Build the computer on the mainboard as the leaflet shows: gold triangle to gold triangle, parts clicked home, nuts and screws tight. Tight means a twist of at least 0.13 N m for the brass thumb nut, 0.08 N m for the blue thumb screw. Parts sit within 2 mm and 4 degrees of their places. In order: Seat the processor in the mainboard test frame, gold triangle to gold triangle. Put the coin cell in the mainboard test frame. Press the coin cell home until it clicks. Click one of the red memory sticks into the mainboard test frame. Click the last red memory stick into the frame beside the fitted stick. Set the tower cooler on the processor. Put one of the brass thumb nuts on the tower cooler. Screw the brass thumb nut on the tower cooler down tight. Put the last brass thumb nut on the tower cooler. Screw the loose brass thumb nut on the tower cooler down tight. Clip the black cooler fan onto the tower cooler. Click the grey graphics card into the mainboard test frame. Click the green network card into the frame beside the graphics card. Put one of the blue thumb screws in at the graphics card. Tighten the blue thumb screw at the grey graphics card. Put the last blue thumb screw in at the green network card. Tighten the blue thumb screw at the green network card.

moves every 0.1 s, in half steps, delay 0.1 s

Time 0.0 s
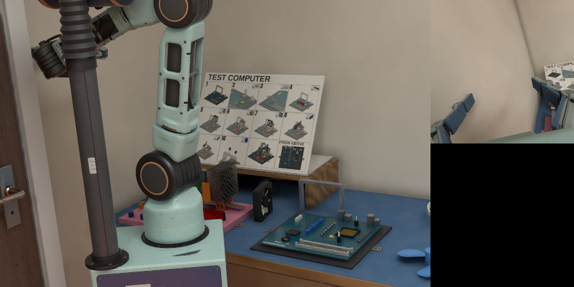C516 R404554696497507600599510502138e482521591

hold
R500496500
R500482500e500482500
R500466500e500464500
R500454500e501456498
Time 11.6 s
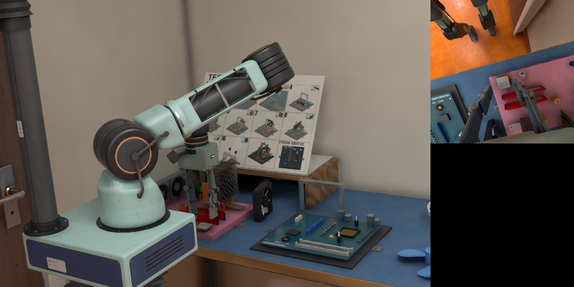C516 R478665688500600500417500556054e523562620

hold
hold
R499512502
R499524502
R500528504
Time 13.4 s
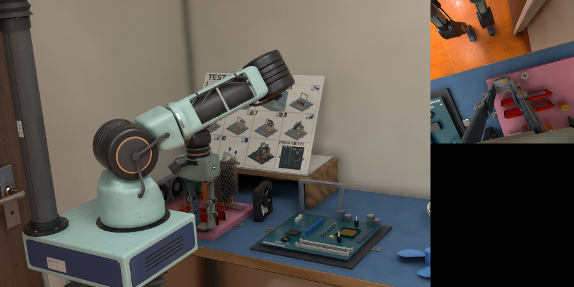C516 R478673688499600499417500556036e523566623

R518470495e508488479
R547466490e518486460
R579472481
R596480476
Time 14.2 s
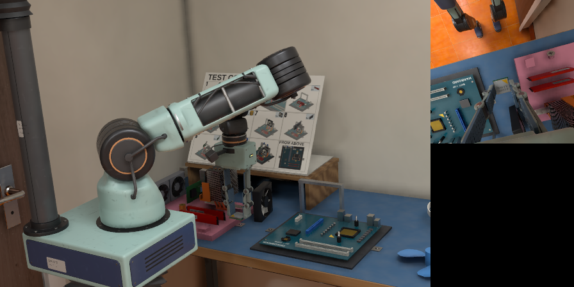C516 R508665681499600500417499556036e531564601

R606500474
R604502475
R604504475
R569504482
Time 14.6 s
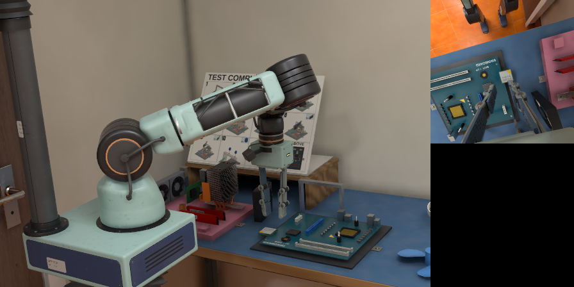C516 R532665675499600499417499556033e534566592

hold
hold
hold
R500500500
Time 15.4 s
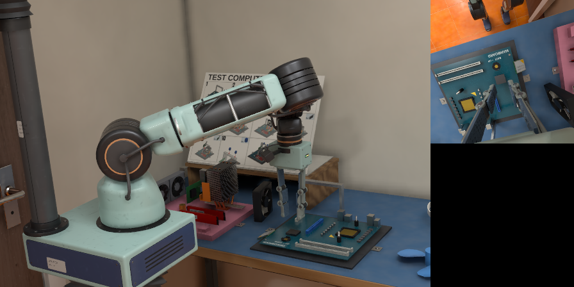C516 R537665674500600499420501560033e534566593

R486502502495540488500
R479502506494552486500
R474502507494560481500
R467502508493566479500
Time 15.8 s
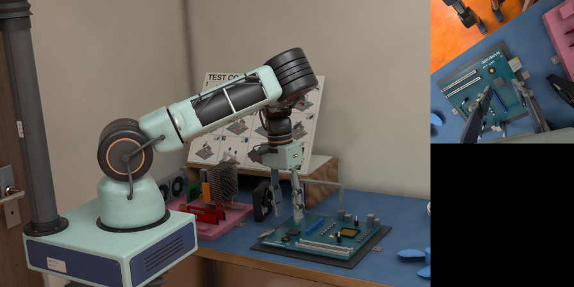C516 R533665675508599493444510582054e530560601

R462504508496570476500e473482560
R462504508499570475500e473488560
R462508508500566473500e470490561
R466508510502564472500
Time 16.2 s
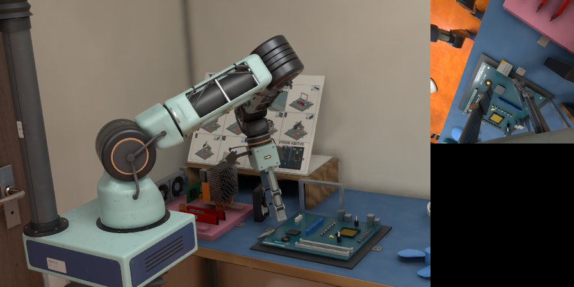C516 R525666677520596483495518598054e524557615

R469510509504560473500
R476508504504550478500
R480510504505544480500
R487508505504534482500
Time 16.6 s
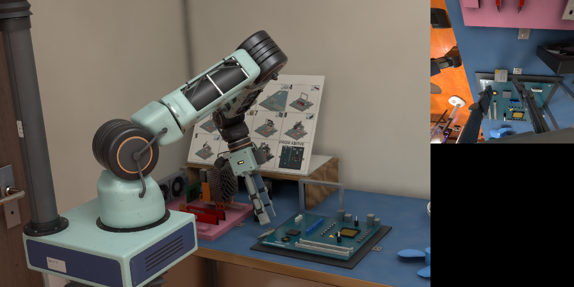C516 R519668678530592475538512592054e517556625

R489510504505526485500
R490512502503518490500
R493510501503510495500
R497506501501504498500
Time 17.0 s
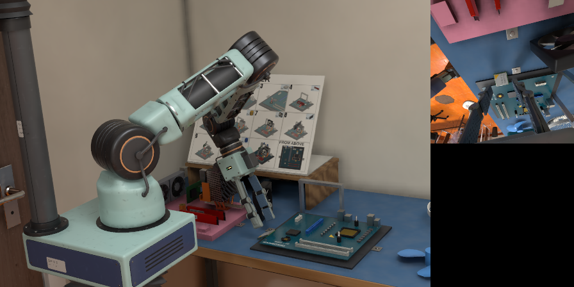C516 R517671679534590472555505583054e514558630

R500502500
R500500500500500500500
hold
hold
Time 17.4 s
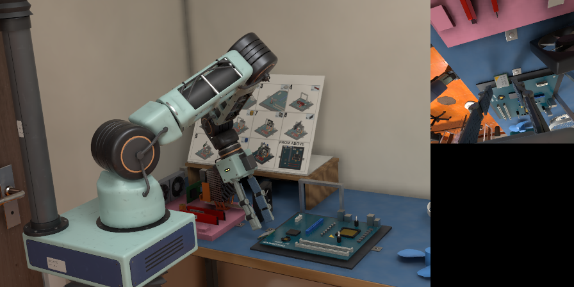C516 R517671679534590472556504583054e514558630

hold
R504516497500502500500
R504528495501504498500
R504530495e507522504
R504522497
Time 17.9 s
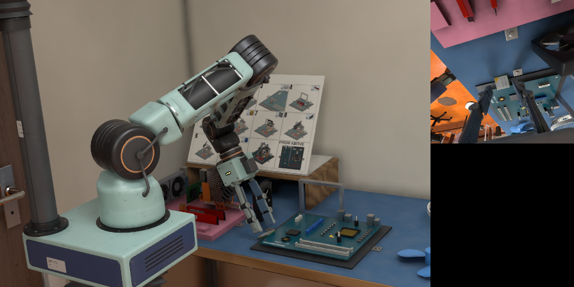C516 R517675678535589471558504582054e515561631

R503514499
hold
hold
R500498500500500500479
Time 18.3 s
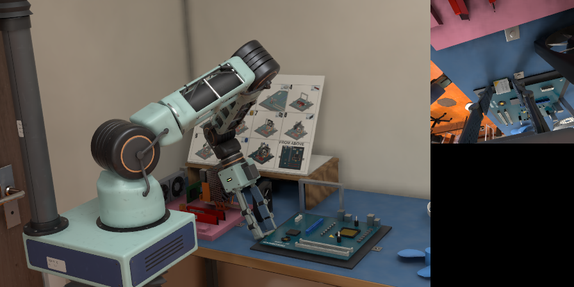C516 R518678678535589472558504582054e516562631

hold
R500500500
hold
R499504497
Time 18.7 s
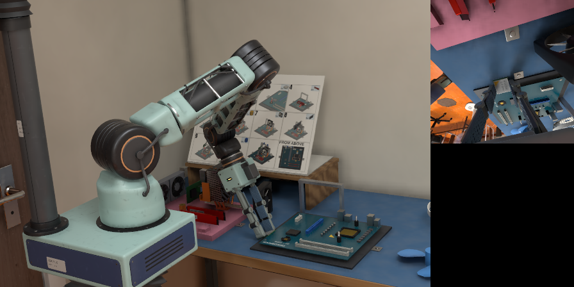C516 R518677678535589472558504582033e515562631

hold
hold
R498500499
R497498501500500500516
hold
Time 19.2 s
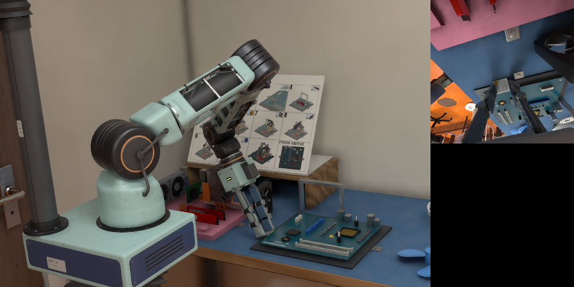C516 R517677678535589472558504582035e515562631

R500498500
hold
hold
R497496501
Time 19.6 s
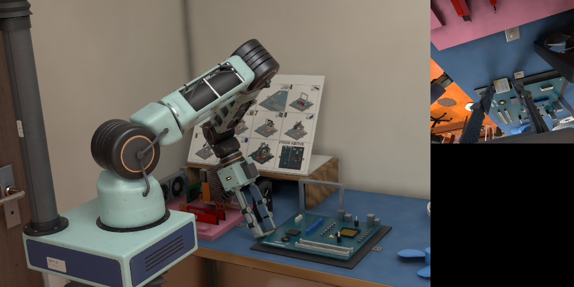C516 R517677678535589472558504582049e515562631

R494494499
hold
hold
hold
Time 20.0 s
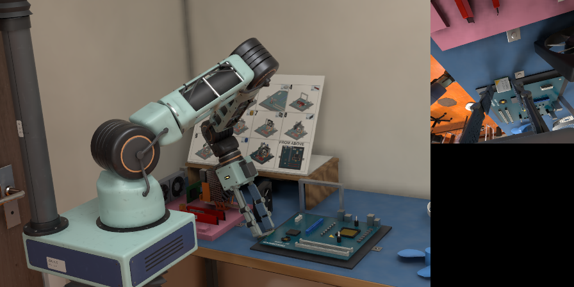C516 R517676678535589472558504582049e515561631

R503504499501500498500
R503508499502498496500
R504510497
R504508497
hold
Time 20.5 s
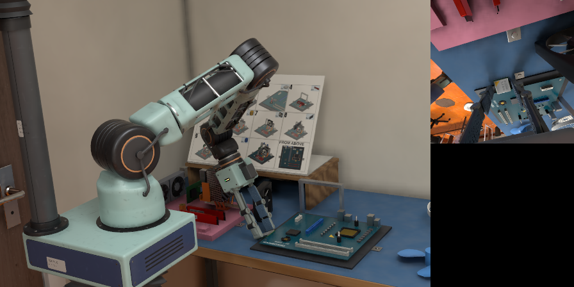C516 R517677678536589473557502582049e515561631

R501502498
hold
R500502500500500500485
R500500500
hold
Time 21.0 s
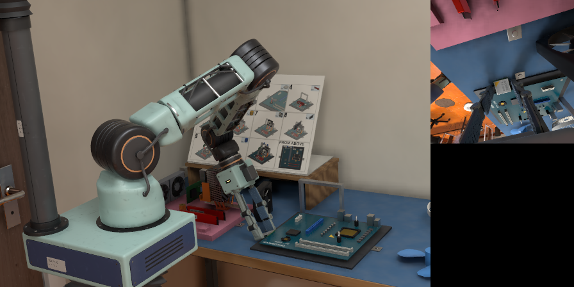C516 R517678678536589473557502582041e515562631

hold
hold
hold
R503486499502500501497
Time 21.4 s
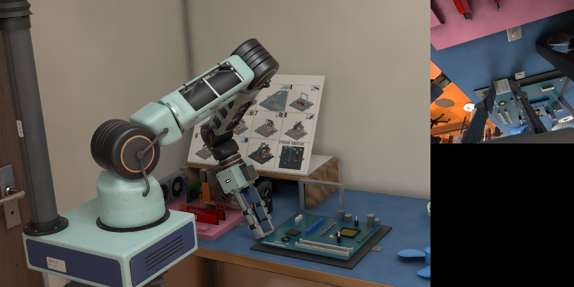C516 R517678678536589473557502582036e515561631

R511470496503500504500
R538460492506500510500
R564462487512500517500
R585472481514500520500e546484407
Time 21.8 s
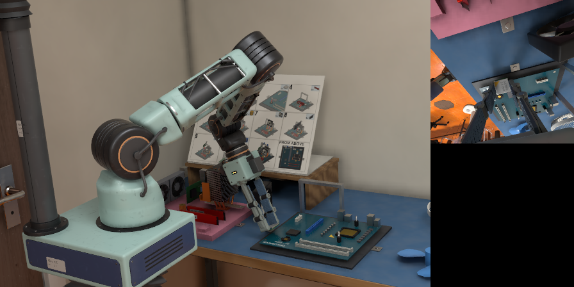C516 R525670676530593478557502582036e520555621

R597482479513500520500e546504411
R600492478512500517500e540514419
R603498477513500515500
R600502478513498515500
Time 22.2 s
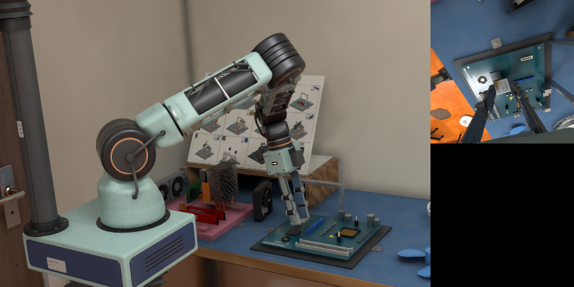C516 R547668671516598487556502583036e529558603

R600504478512498517500
R590508480514500518500
R578510482514500516500
R560512487510498512500
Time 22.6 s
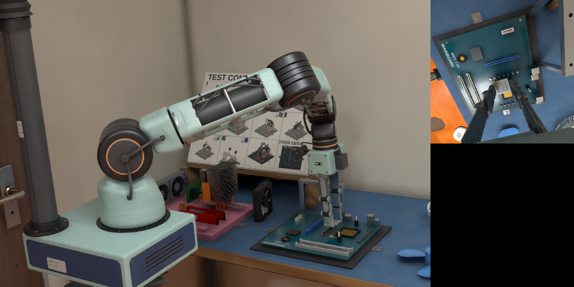C516 R567669666503600497556501583036e534567593

R537512493506498505500
R515508496502500501500
hold
hold
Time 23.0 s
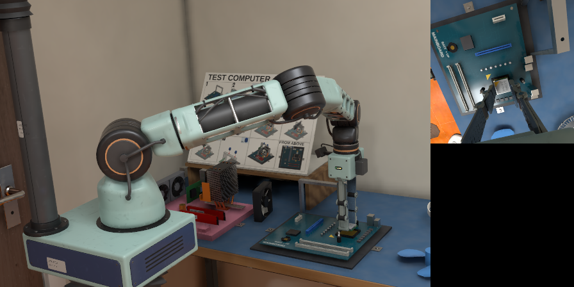C516 R571671665499600499555501583036e535571592

hold
hold
R501502498499500497500
R504506497
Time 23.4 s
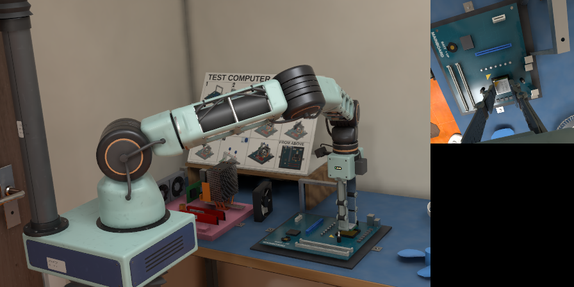C516 R572671665501600499555500583036e535570592

R501510498
R500510500
R499508502
R500508500
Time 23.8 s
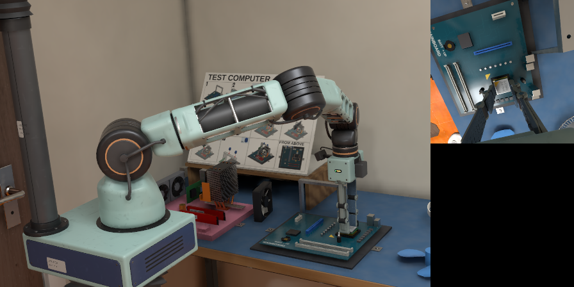C516 R572673665501600499555500583036e535571592

R500506500
R500506500
hold
R500504500498500499500
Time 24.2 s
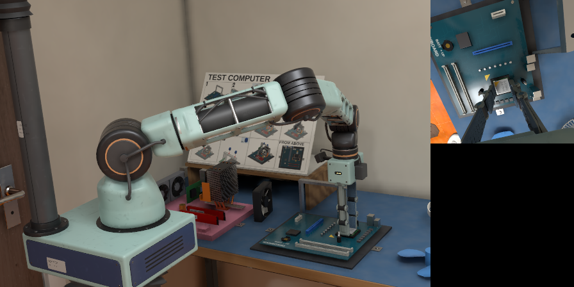C516 R572674665501600499555500583036e535572592

hold
hold
hold
R500502500
R500500500500500500511
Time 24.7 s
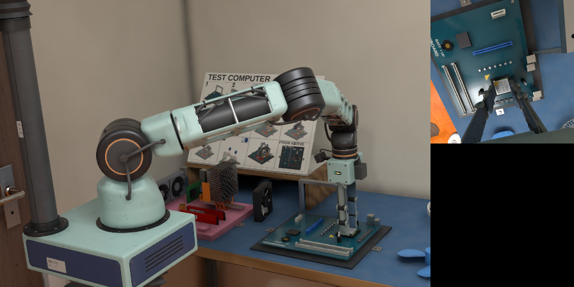C516 R572674665501600498555500583036e535572593

hold
hold
hold
R500498500
R500492500
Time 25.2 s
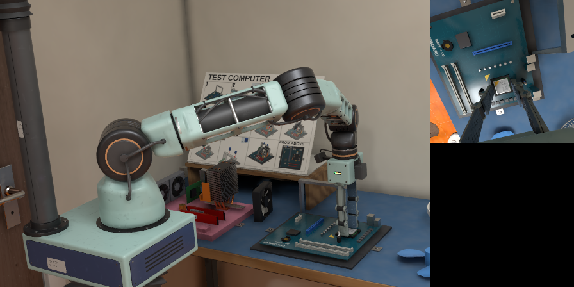C516 R572674665501600498555500583047e535572593

R500486500
R500482500
R500480500
R500484500
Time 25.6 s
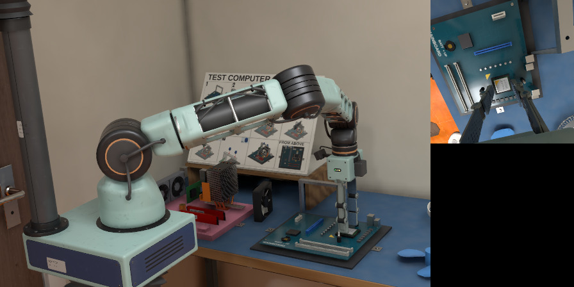C516 R572671665502600499555500583047e535570592

R501492498
hold
R500500500
hold
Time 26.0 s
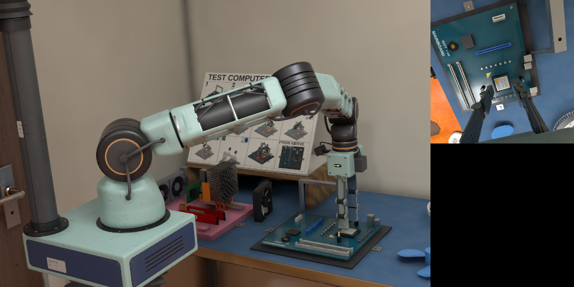C516 R572669665501600499555500583047e535569592

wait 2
R485484504500506500500
R470466507500512500487
R454458513500522500500
R438464518500532500500
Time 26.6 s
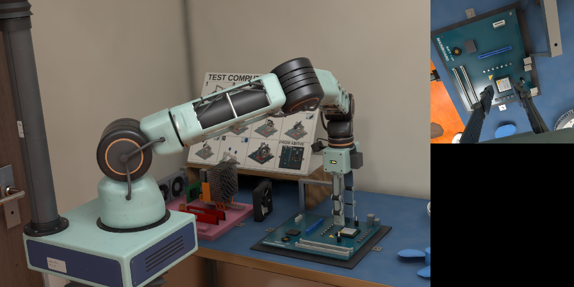C516 R567665666502600499561500579045e533563591

R424470523499536502500e487464505
R417476524501536503500
R410482525502536501500
R402488528500536500500
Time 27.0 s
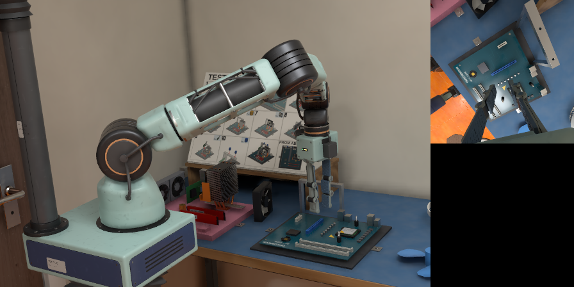C516 R551659671501600499580500560034e530555593

R396494529499536502500
R396500529501534503500
R396502529501532503500
R396504529499532502500
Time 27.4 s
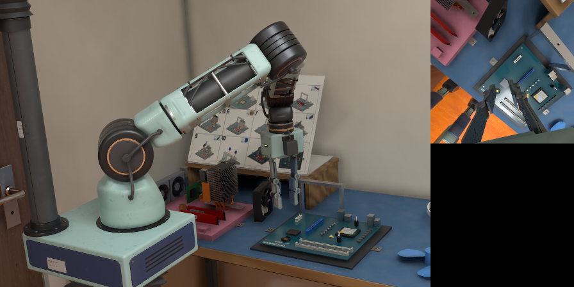C516 R528658677501600499593500537034e525547601

R396508529500532500500
R396510529502532501500e474486548
R396512529501534503500e473492551
R396514529501534503500e467494557
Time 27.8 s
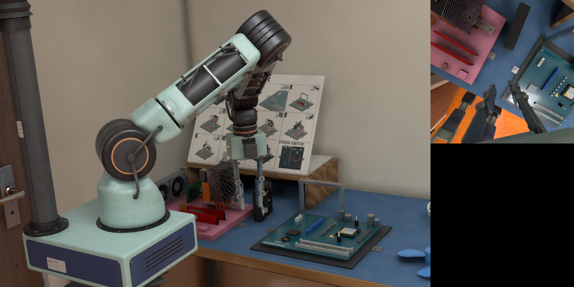C516 R505659684500600499599500514034e518544612

R398514530500534500500e463494558
R400516527500536500500
R407516526502538501500
R417516524502538501500
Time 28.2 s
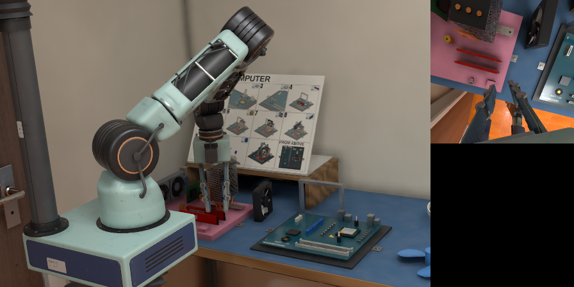C516 R483663690500600499599500487034e509542625

R425516521500534500500
R438516518500528500500
R451516514502520501500
R467514508502510501500
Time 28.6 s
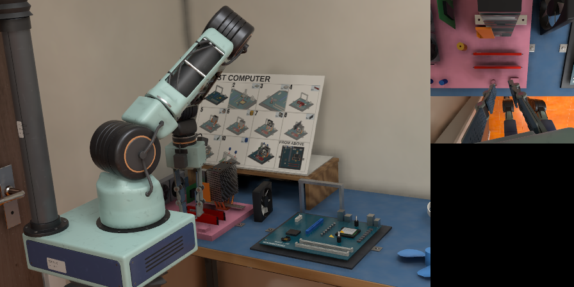C516 R467667694500600500593500464034e501543635

R482508505
hold
hold
hold
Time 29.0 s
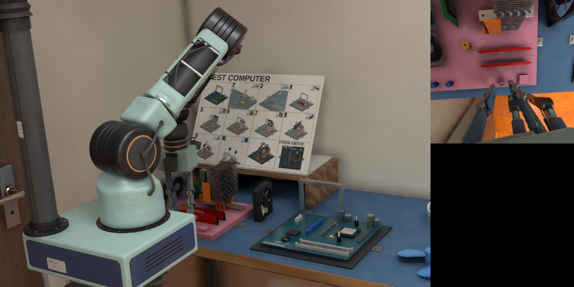C516 R464668695500600500592500461034e499543636

R496516500500498500500
R491530500
R491532500499498502500
R496524500
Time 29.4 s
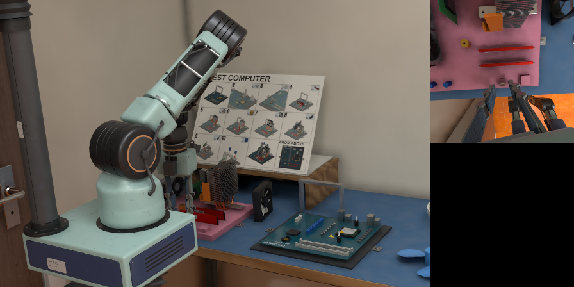C516 R463672695500600500593500462034e499546639

R500514500500498500500
R500506500
hold
hold
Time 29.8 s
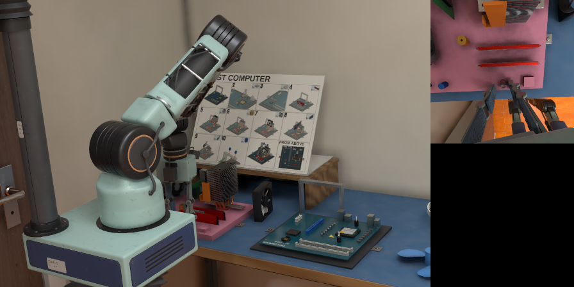C516 R463675695500600500593500463034e499548640

R500500500500500500481
hold
hold
hold
hold
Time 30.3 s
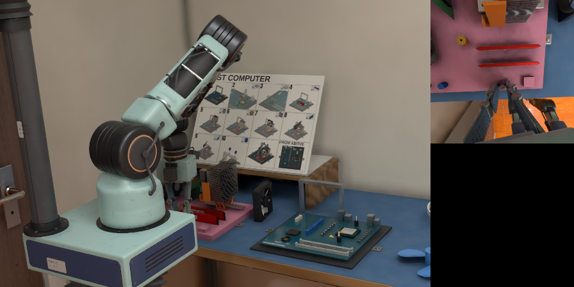C516 R463675695500600500593500463019e499548639

hold
R500484500
R506470496500502500500
R532464485500506500500
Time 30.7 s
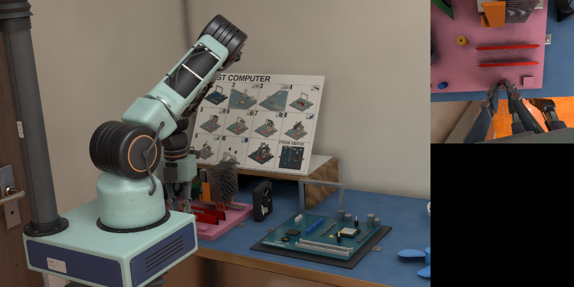C516 R463673695500600500593500463018e499545638

R559468471500508500500
R578476463499508502500
R586486460500508500500e543486439
R590494457500508500500
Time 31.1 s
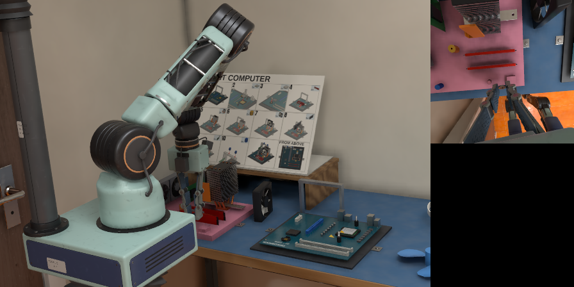C516 R477667689499600500591501458018e507540626

R594496457498508499500
R593500456498506499500
R590502457498506499500
R590504457500506500500
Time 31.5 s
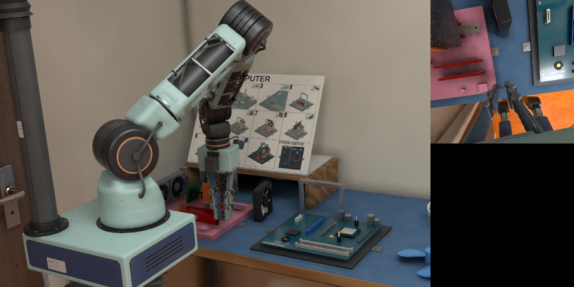C516 R497666679499600500588500453018e514539613

R592506458500508500500
R593508456498508499500
R587510458499508497500
R581514462501508498500
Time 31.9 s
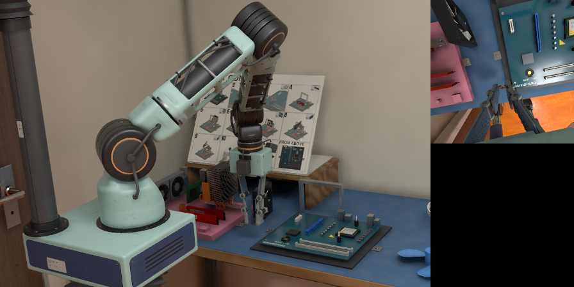C516 R517667670499600499586500448018e520541602

R569518469500508500500
R549518477
R529516485
R514508494
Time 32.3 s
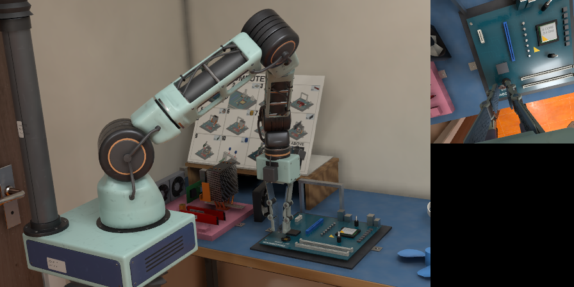C516 R530671664499600500583501444018e524544597

hold
hold
hold
hold
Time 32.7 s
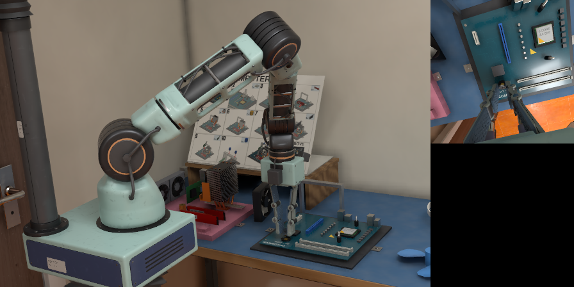C516 R531672663499600500583500444018e524544597

R499504497507502495500
R498508495514502489500e492480485
R497508496511500492500e495486488
R498508499
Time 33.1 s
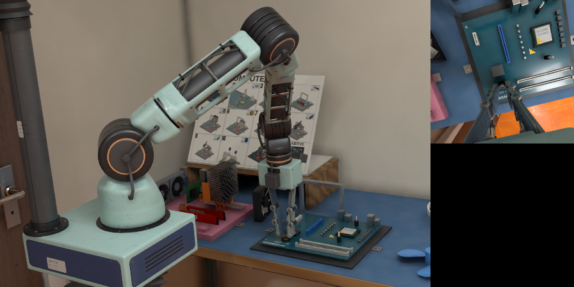C516 R531673662505600506583500444018e523542596

R500508500
R500506500
R500506500
R500508500
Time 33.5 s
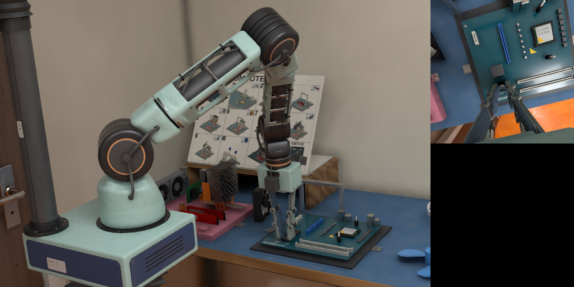C516 R531675662505600506583500444018e523542596

R500508500
R500510500
R500510500
R498510499
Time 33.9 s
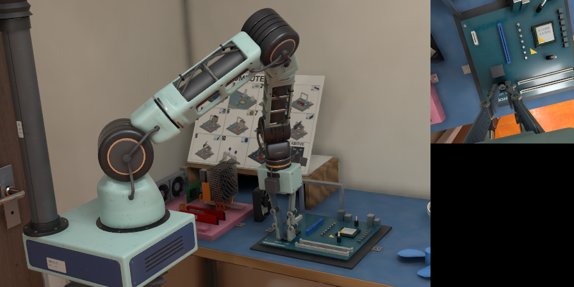C516 R531675662505600506583500444018e523543597

hold
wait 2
R498506499
R498502499500500500510
R498500499500500500509
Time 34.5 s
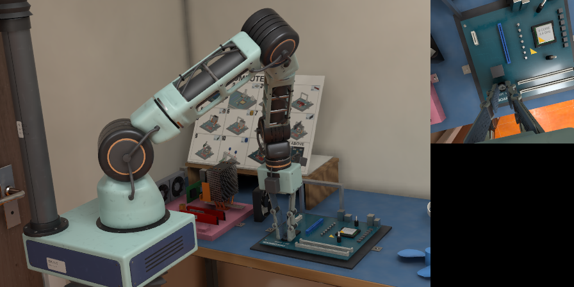C516 R531675662505600506583499444019e523543597

hold
hold
hold
R500496500
